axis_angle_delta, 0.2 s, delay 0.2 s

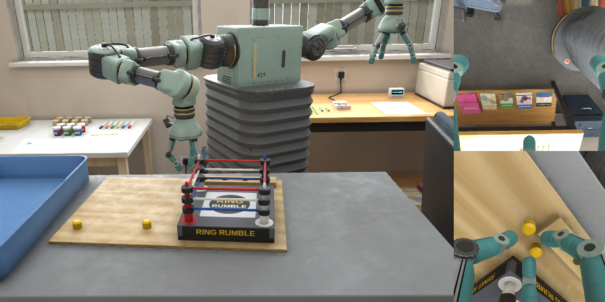R 302 -400 79, 0 0 -100, 25 97 0, 32, tips 0 -24 146, 20 12 146, -21 12 146. L 299 395 328, 0 -1 -100, 0 -100 1, 142, tips 0 82 147, 71 -41 147, -71 -41 147. Base. Camera 1346 -809 528, -83 43 -34, 47 88 -2

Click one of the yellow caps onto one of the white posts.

right position: 0.0 0.0 -3.3; gripper: 3.2; thumb: 0.0 0.1 0.1; index: 0.0 0.0 0.0; middle: 0.0 0.0 0.0
left position: 0.0 0.0 0.0
base: 0.0 0.0 0.0
